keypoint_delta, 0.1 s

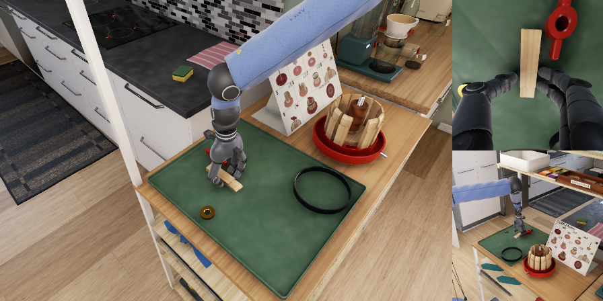R -4 708 612, 1 100 0, 70 -1 72, 40, tips 0 -32 177, 15 30 178, -15 30 178. Base. Camera 736, -1 69 72, 100 1 0

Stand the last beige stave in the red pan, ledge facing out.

R500501500505500505495500494t500506500i500495500m500495500 B500500500
